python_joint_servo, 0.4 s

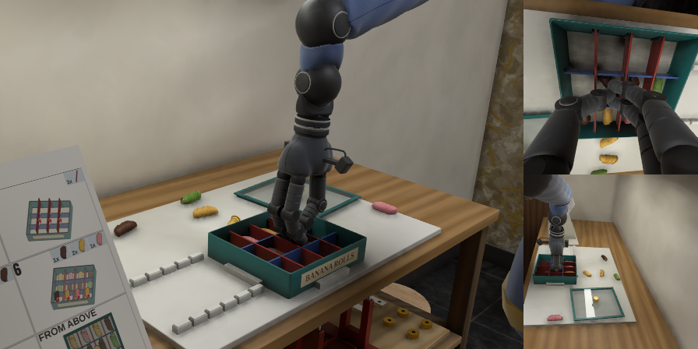R joints 96 34 -112 120 -65 -4 84, 615 -87 57, -1 10 -100, 0 100 10, 0, tips 0 -3 174, 15 5 176, -15 5 176. Torso joints 666. Base. Camera -30 718 533, 63 -69 -34, -72 -69 5
arm.servo_j([1.676, 0.588, -1.962, 2.095, -1.142, -0.076, 1.466])
arm.gripper.move(0.000)
arm.move_thumb(0.000, -0.003, 0.174)
arm.move_index(0.015, 0.005, 0.176)
arm.move_middle(-0.015, 0.005, 0.176)
torso.move(0.666)
base.move(0.000, 0.000, 0.000)

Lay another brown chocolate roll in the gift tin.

arm.servo_j([1.675, 0.586, -1.971, 2.094, -1.133, -0.085, 1.464])
arm.move_thumb(0.000, 0.003, 0.170)
arm.move_index(0.015, -0.001, 0.174)
arm.move_middle(-0.015, -0.001, 0.173)
